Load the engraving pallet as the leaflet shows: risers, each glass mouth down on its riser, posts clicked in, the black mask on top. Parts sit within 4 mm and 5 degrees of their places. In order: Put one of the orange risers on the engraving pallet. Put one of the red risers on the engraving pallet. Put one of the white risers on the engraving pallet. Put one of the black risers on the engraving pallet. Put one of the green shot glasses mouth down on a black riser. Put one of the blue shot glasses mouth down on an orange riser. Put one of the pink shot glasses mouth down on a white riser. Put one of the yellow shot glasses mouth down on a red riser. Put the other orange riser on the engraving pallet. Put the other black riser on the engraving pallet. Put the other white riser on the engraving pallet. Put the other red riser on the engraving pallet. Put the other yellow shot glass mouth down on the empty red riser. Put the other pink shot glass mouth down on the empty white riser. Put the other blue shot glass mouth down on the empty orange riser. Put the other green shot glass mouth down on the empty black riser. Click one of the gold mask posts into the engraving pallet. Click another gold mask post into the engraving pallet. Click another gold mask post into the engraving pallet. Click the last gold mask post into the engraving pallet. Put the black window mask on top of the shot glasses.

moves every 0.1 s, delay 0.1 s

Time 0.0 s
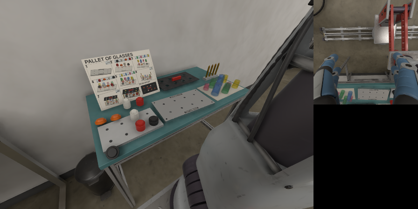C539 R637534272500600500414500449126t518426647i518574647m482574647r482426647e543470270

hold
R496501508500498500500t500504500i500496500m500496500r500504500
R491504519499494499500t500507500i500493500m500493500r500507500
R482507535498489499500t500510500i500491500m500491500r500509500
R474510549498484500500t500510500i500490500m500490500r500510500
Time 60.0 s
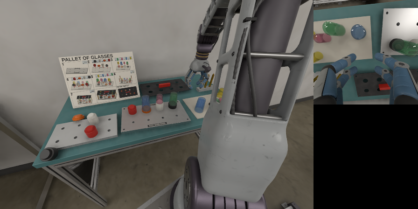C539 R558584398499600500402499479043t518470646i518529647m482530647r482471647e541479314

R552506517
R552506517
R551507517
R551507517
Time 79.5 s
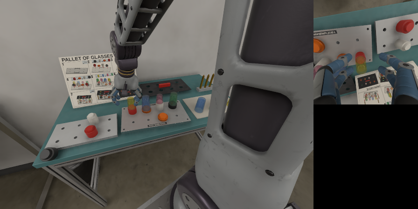C539 R463582357483597517402485487063t519460647i518539646m482539646r482461646e524470283

R449509481505503500500
R450508479505503499500
R451510476505504499500
R453510473505504500500
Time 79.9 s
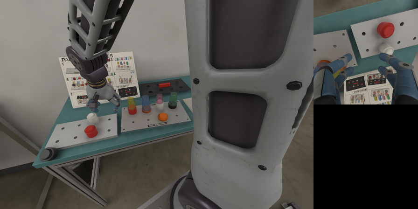C539 R441586349486596526401488491063t519460647i518539646m482539646r482461646e514472286

R454509471505504500500
R455509468505504499500
R457509466505503499500
R459509464505503500500
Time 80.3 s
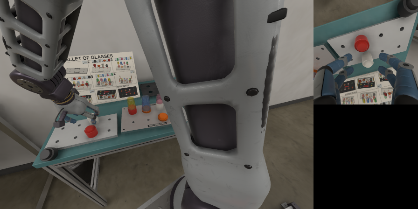C539 R421590336489593534401490496063t519460647i518539646m482539646r482461646e500475285

R461509462505503500500
R463509460505503500500
R464510459505503500500
R466511458505503499500
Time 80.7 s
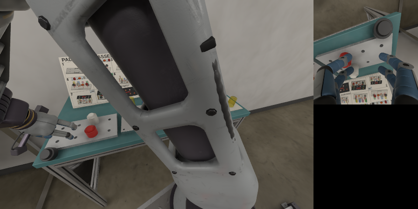C539 R404594319492590542400491500063t519460647i518539646m482539646r482461646e486480280

R470513459504503499500
R479515469503502500500
R488516482
R494512493
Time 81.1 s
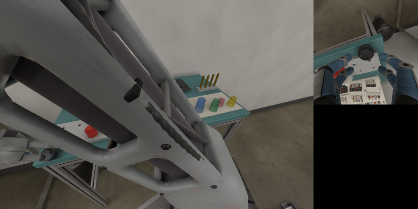C539 R393600304494588548400492503063t519460647i518539646m482539646r482461646e473487273

R498507498500500500500
R500503500
R500501500
hold
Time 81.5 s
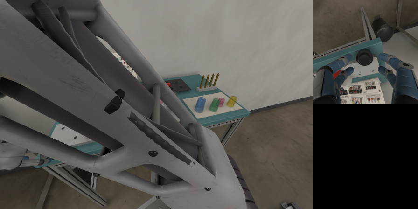C539 R392602303494588548400492503063t519460647i518539646m482539646r482461646e470489272

hold
R502509505t500504500i500497500m500497500r500503500
R502517510t500507500i500493500m500493500r500507500
R501518510t500510500i500490500m500490500r500510500
R500512506t500510500i500489500m500489500r500511500
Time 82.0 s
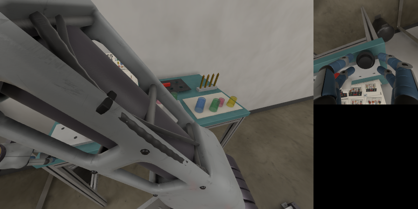C539 R393607306494588548400492503054t519466647i518535647m482535646r482465646e469491273

R500506503t500505499i500494499m500494499r500506499
R500502501t500516495i500478494m500478494r500522494
Rt500503500i500498500m500499500r500501500
Rt500506499i500491498m500492499r500508499
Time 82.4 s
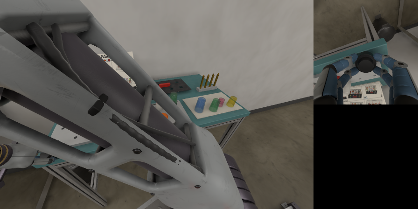C539 R393609307494588548400492503036t519474646i518526646m482526646r482474646e467492274

R500499500t500518494i500474491m500475491r500525491
R500493500t500528488i500461481m500462482r500538482
R501485500t500524490i500466485m500467485r500533485
R508473501499500500500t499520493i500471489m500473489r500528489
R518465504498500500500t499516494i500476491m500477491r500523491
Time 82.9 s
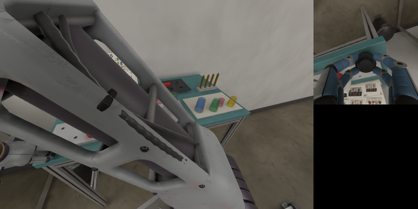C539 R393605307494588547400492503033t519476646i518525646m482524645r482476646e469491274

R533472508495500500500t499514495i500478492m500480493r500521493
R545487512493500499500t499513496i500480494m500482494r500519494
R552496516492500498500t499512496i500481494m500483494r500518494
R552499517491500498500i500482494r500517494
